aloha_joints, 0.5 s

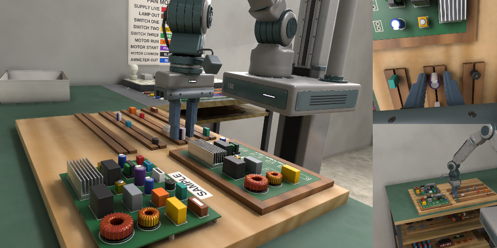R joints -17 49 20 95 -24 41 -49, 531 281 44, 0 -1 -100, 99 14 0, 25. Torso joints 537. Camera 784 785 216, -45 -86 -26, -89 45 6
[-0.300, 0.849, 0.344, 1.660, -0.414, 0.708, -0.853, 0.23, 0.537]

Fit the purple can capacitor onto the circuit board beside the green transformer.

[-0.298, 0.841, 0.347, 1.659, -0.411, 0.716, -0.856, 0.00, 0.537]
